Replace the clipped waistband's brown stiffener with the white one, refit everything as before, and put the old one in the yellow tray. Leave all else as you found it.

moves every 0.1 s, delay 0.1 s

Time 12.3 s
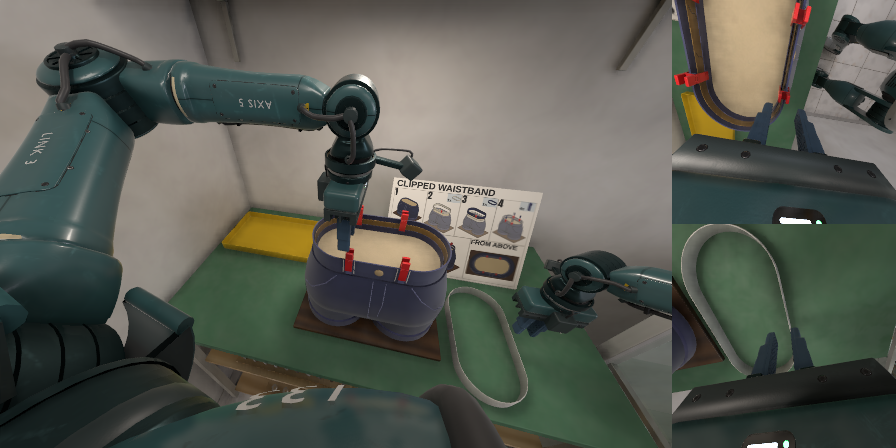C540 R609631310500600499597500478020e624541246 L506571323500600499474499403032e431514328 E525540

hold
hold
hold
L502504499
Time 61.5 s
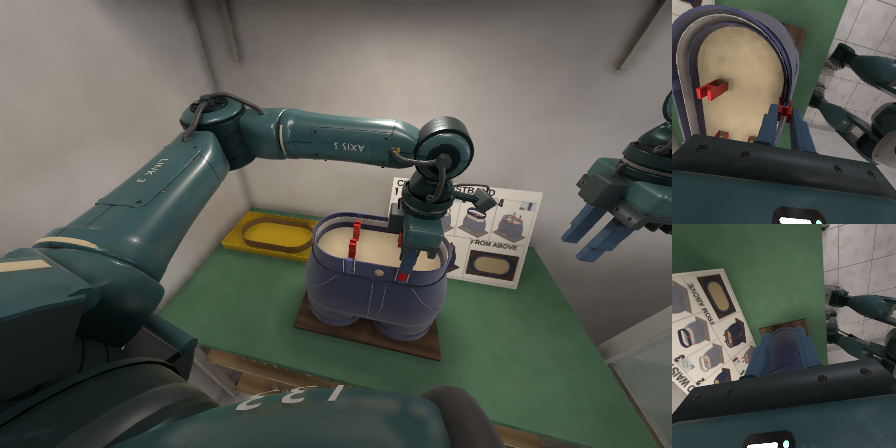C540 R597566313499600498479498402032e619510241 L533581317501600500478500402022e460528334 E525540

hold
L500499501
L500492501
L500486502
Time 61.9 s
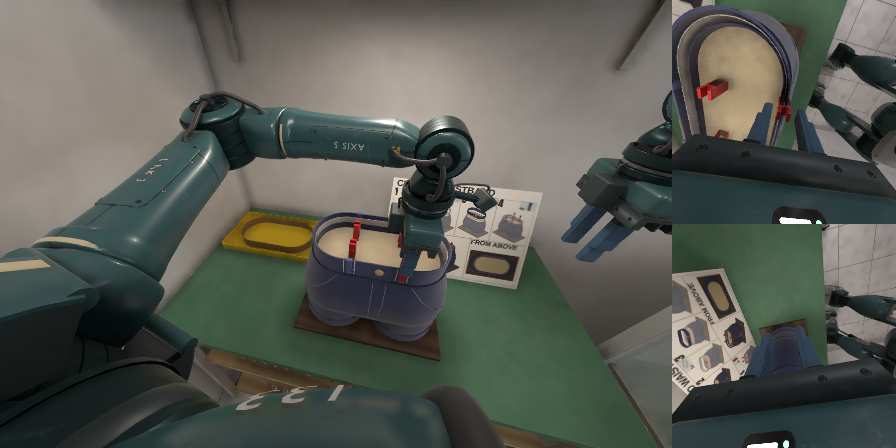C540 R597566313499600498479498402032e619510241 L533581317501600500478500402032e460528334 E525540

L501486506
L503490512
L506497524
L508504535
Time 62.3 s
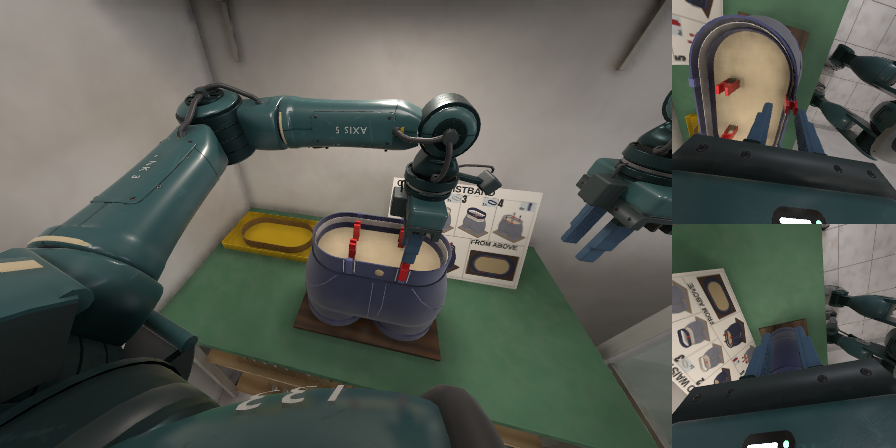C540 R597566313499600498479498402032e619510241 L534576320501600500478500402032e460526334 E525540

L509507541499500500500
L509507541
L507506532
L505504521
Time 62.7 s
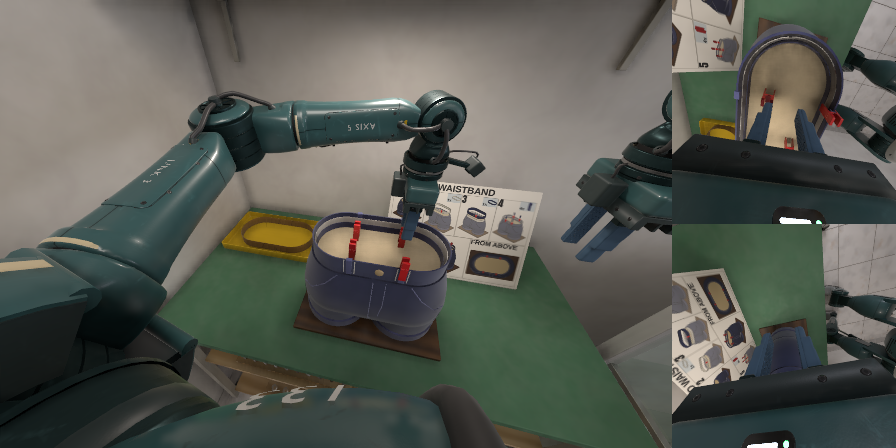C540 R597566313499600498479498402032e619510241 L538578338501600499478499402032e462528334 E525540

L503502511
hold
hold
hold
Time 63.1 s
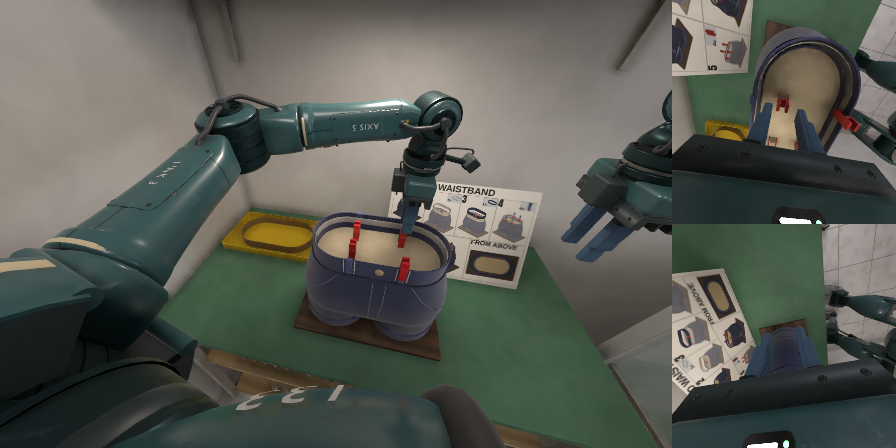C540 R597566313499600498479498402032e619510241 L539579342501600499478499403032e464529334 E525540

L500506501
L500512502501500500500
L500515502
L500514501
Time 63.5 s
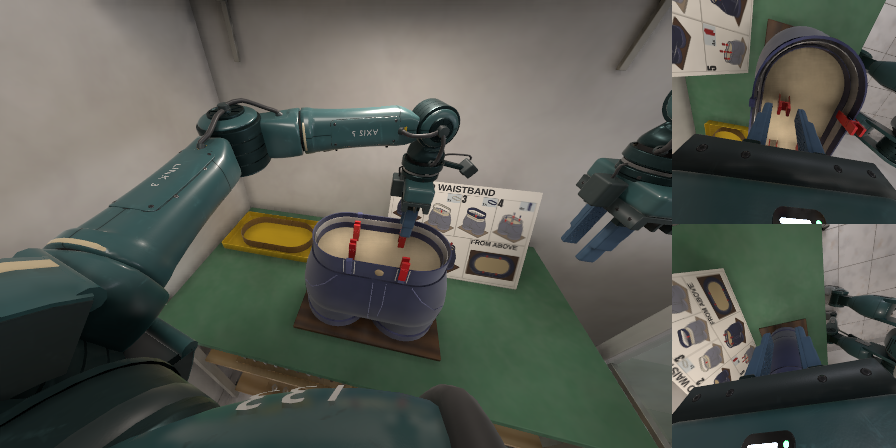C540 R597566313499600498479498402032e619510241 L539582343501600500478500403032e464530334 E525540

L500509500
hold
hold
L500500500500500500468
L500501500
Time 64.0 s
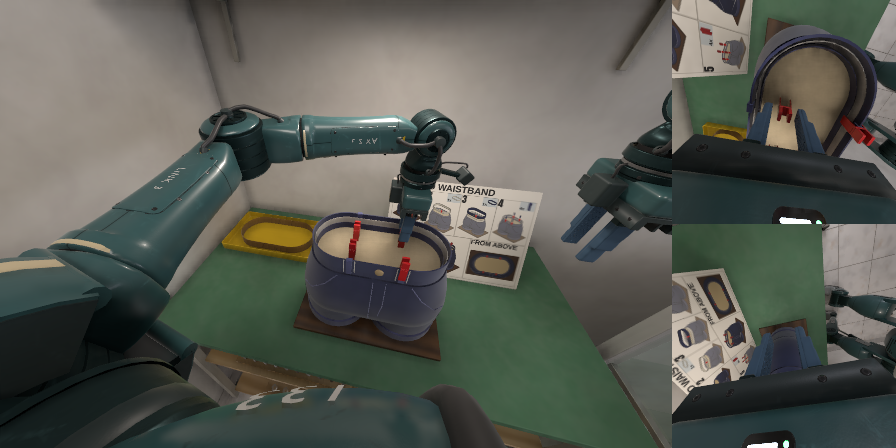C540 R597566313499600498479498402032e619510241 L539585343501600500478500402032e464532334 E525540

hold
hold
hold
hold
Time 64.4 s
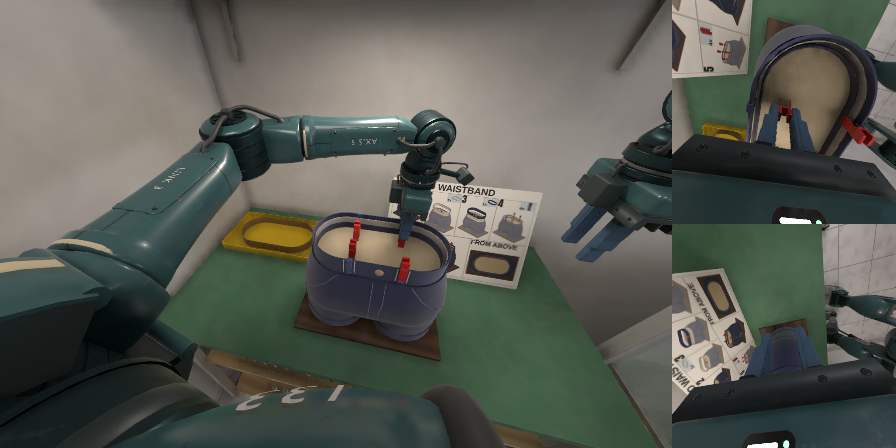C540 R597566313499600498479498402032e619510241 L539585343501600500478500402016e464532334 E525540

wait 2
L500493501
L501485502e500488498
L501475504e502484497
L502471507
